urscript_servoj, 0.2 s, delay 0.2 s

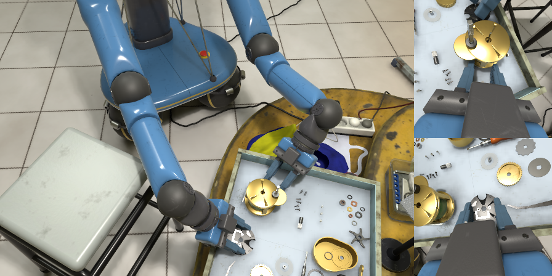R joints 5 65 31 35 -75 -49, 830 -157 211, 39 52 -76, 69 -71 -13, 46. L joints -7 55 50 41 -86 -64, 754 -9 217, 19 -68 -70, -96 -27 0, 36. Torso joints 19. Camera 1023 -354 989, -51 28 -81, 48 88 0
servoj([0.0849, 1.1369, 0.5396, 0.6033, -1.3004, -0.8572]) # right
rq_move(130) # right
servoj([-0.1136, 0.9651, 0.8728, 0.7196, -1.4997, -1.1131]) # left
rq_move(157) # left
set_torso([0.019])

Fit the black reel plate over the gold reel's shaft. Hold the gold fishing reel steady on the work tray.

servoj([0.0858, 1.1365, 0.5385, 0.6035, -1.3002, -0.8585]) # right
rq_move(239) # right
servoj([-0.1134, 0.9659, 0.8723, 0.7196, -1.5002, -1.1127]) # left
rq_move(255) # left
